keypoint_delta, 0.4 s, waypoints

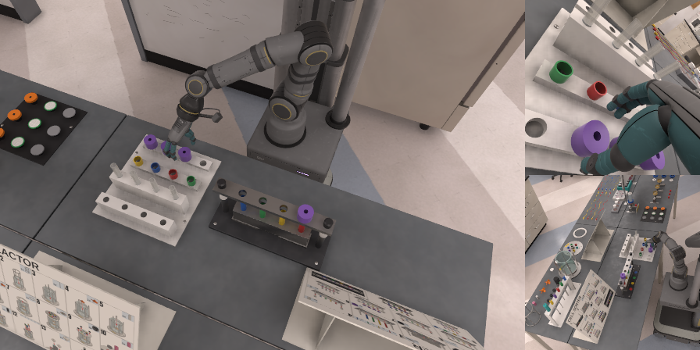R -221 928 626, 0 100 0, -72 0 -69, 61, tips 13 2 105, 20 76 106, 5 76 106. Base. Camera 990, 2 86 50, 100 -2 0

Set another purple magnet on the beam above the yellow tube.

R501513499493501495505500506t500504500i500496500m500495500 B500500500
